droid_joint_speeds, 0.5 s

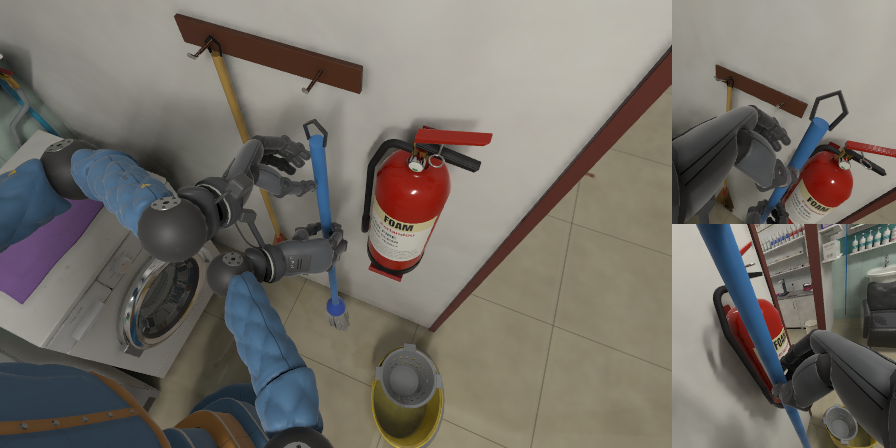R joints 74 -6 -102 71 -164 83 -12, 597 95 1252, 65 44 -62, 56 -83 0, 13, tips 17 32 123, 25 62 125, 6 61 124, -13 56 121. L joints 71 23 -64 112 12 -110 139, 578 111 1452, 73 -33 -60, -42 -91 0, 35, tips 17 -21 124, 26 -72 125, 6 -73 124, -15 -73 121. Torso joints 690. Camera 401 -185 1944, 28 35 -89, 75 -66 -2

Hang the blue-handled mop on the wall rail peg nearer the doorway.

[0.00, 0.00, 0.00, 0.01, 0.00, 0.00, 0.00, 1.00, 0.000, 0.000, 0.000, 0.000, 0.000, 0.000, 0.000, 0.000, 0.000, 0.000, 0.000, 0.000, 0.02, -0.08, -0.07, -0.20, -0.02, 0.11, 0.03, 0.73, -0.001, -0.001, -0.001, -0.002, -0.001, -0.001, 0.000, 0.000, 0.001, 0.000, 0.000, 0.000, -0.001]
